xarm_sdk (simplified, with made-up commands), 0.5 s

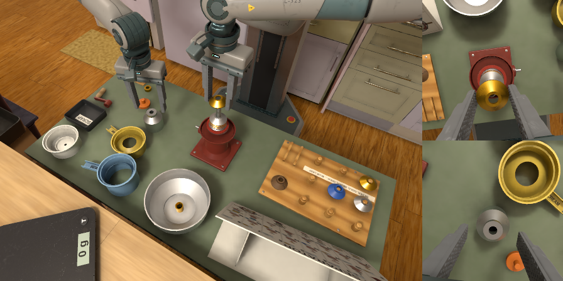R 562 -172 92, 0 0 -100, 35 -94 0, 76. L 541 59 221, 0 0 -100, 1 -100 0, 49. Base. Camera 970 275 716, -51 -28 -82, -50 87 2
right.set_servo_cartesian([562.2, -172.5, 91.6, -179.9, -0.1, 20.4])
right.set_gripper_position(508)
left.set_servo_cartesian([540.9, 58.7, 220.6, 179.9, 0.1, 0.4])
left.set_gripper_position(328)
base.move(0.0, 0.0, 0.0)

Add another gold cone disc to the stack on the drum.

right.set_servo_cartesian([562.2, -172.6, 91.5, -179.8, -0.1, 20.4])
left.set_servo_cartesian([540.4, 61.2, 201.1, 179.9, 0.0, 0.4])
left.set_gripper_position(289)
base.move(0.0, 0.1, 0.0)
